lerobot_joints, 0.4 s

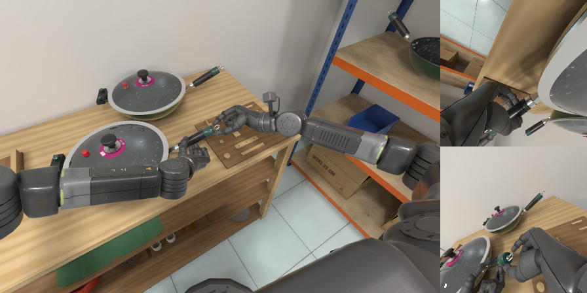R joints 33 61 -50 100 92 -16 45, 512 -206 153, 15 88 -45, 98 -19 -4, 17, tips 15 25 125, 15 69 125, 7 44 74, -10 40 66, -21 39 59. L joints 75 8 -112 92 8 -50 -53, 520 -111 106, 97 -25 -2, 13 44 89, 24, tips 15 -27 124, 24 -66 126, 6 -66 126, -10 -43 55, -22 -42 51. Torso joints 384. Base. Head -22 50. Camera 64 -32 632, 60 -24 -77, -38 -93 0
{"right_j1.pos": 32.5, "right_j2.pos": 61.0, "right_j3.pos": -50.1, "right_j4.pos": 99.9, "right_j5.pos": 91.6, "right_j6.pos": -16.3, "right_j7.pos": 44.7, "right_grip.pos": 17, "right_thumb_x.pos": 14.7, "right_thumb_y.pos": 24.7, "right_thumb_z.pos": 124.6, "right_index_x.pos": 15.2, "right_index_y.pos": 68.8, "right_index_z.pos": 125.2, "right_middle_x.pos": 6.5, "right_middle_y.pos": 43.7, "right_middle_z.pos": 74.2, "right_ring_x.pos": -9.9, "right_ring_y.pos": 40.4, "right_ring_z.pos": 65.7, "right_little_x.pos": -20.9, "right_little_y.pos": 38.7, "right_little_z.pos": 59.5, "left_j1.pos": 75.3, "left_j2.pos": 7.8, "left_j3.pos": -112.3, "left_j4.pos": 92.1, "left_j5.pos": 8.4, "left_j6.pos": -50.5, "left_j7.pos": -52.8, "left_grip.pos": 25, "left_thumb_x.pos": 15.0, "left_thumb_y.pos": -27.0, "left_thumb_z.pos": 124.2, "left_index_x.pos": 24.4, "left_index_y.pos": -66.3, "left_index_z.pos": 125.7, "left_middle_x.pos": 6.0, "left_middle_y.pos": -65.5, "left_middle_z.pos": 125.6, "left_ring_x.pos": -10.0, "left_ring_y.pos": -43.1, "left_ring_z.pos": 55.5, "left_little_x.pos": -21.9, "left_little_y.pos": -41.9, "left_little_z.pos": 50.9, "t1.pos": 384.2, "forward.pos": 0.0, "left.pos": 0.0, "turn_left.pos": 0.0, "pan.pos": -22.0, "tilt.pos": 49.9}

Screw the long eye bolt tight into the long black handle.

{"right_j1.pos": 15.7, "right_j2.pos": 45.9, "right_j3.pos": -21.7, "right_j4.pos": 92.4, "right_j5.pos": 113.4, "right_j6.pos": -30.6, "right_j7.pos": -8.1, "right_grip.pos": 17, "right_thumb_x.pos": 14.7, "right_thumb_y.pos": 24.7, "right_thumb_z.pos": 124.6, "right_index_x.pos": 15.1, "right_index_y.pos": 68.5, "right_index_z.pos": 125.1, "right_middle_x.pos": 6.4, "right_middle_y.pos": 43.8, "right_middle_z.pos": 73.7, "right_ring_x.pos": -9.9, "right_ring_y.pos": 40.3, "right_ring_z.pos": 65.2, "right_little_x.pos": -21.5, "right_little_y.pos": 38.9, "right_little_z.pos": 58.9, "left_j1.pos": 75.3, "left_j2.pos": 7.9, "left_j3.pos": -112.3, "left_j4.pos": 92.1, "left_j5.pos": 8.3, "left_j6.pos": -50.5, "left_j7.pos": -52.8, "left_grip.pos": 10, "left_thumb_x.pos": 16.3, "left_thumb_y.pos": -41.2, "left_thumb_z.pos": 120.7, "left_index_x.pos": 23.4, "left_index_y.pos": -60.5, "left_index_z.pos": 124.0, "left_middle_x.pos": 5.5, "left_middle_y.pos": -55.3, "left_middle_z.pos": 122.0, "left_ring_x.pos": -10.3, "left_ring_y.pos": -42.6, "left_ring_z.pos": 55.6, "left_little_x.pos": -21.5, "left_little_y.pos": -41.9, "left_little_z.pos": 50.9, "t1.pos": 384.1, "forward.pos": 0.0, "left.pos": 0.0, "turn_left.pos": 0.0, "pan.pos": -22.1, "tilt.pos": 49.9}
